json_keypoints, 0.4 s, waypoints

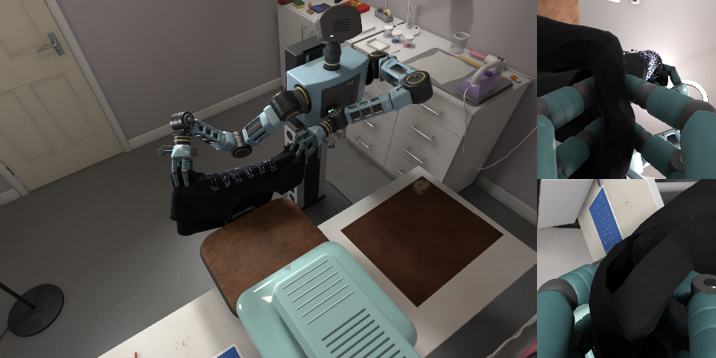R 107 -712 1087, 65 -44 -62, -51 35 -79, 1, tips 18 -5 132, 19 12 132, -19 10 132, -19 -6 132. L 201 -286 1071, 6 -98 -19, 1 -19 98, 1, tips 18 0 128, 19 -16 129, -19 -18 130, -19 0 128. Camera 995 -825 1991, -59 31 -74, 53 85 -7
{"right": {"points": [28.4, -659.2, 1160.9, 112.2, -715.5, 1095.2, 101.6, -708.3, 1078.9], "thumb": [18.3, -4.7, 132.2], "index": [18.6, 12.3, 132.1], "middle": [-18.6, 9.6, 132.3], "ring": [-18.6, -6.5, 132.4]}, "left": {"points": [194.1, -168.8, 1094.4, 200.9, -288.3, 1081.3, 200.6, -284.3, 1061.1], "thumb": [18.3, 0.2, 127.8], "index": [18.6, -16.5, 129.1], "middle": [-18.6, -17.8, 130.1], "ring": [-18.6, -0.1, 128.1]}}

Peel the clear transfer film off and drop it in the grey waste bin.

{"right": {"points": [61.7, -661.5, 1157.9, 147.9, -716.4, 1094.1, 137.8, -710.0, 1078.1], "thumb": [18.3, 21.3, 115.4], "index": [18.6, -24.9, 107.5], "middle": [-18.6, -26.5, 107.1], "ring": [-18.6, 28.6, 106.3]}, "left": {"points": [224.2, -168.2, 1091.2, 230.5, -287.7, 1077.8, 230.3, -283.8, 1058.1], "thumb": [18.3, -15.2, 118.5], "index": [18.6, 11.6, 114.1], "middle": [-18.6, 11.6, 114.5], "ring": [-18.6, -25.4, 109.8]}}
